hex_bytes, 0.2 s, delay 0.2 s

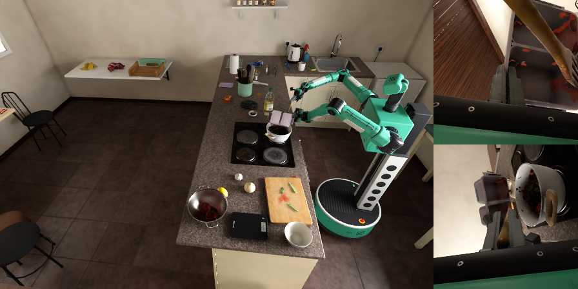R 607 1055 1767, -70 28 -66, 11 95 28, 9. L 543 1046 1571, -89 -37 -25, -23 86 -46, 2. Base. Camera 1305, -2 65 76, 100 3 0

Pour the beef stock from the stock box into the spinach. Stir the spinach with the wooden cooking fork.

98E87A7E090F819847FEF7FC803803800800800FFF800800800
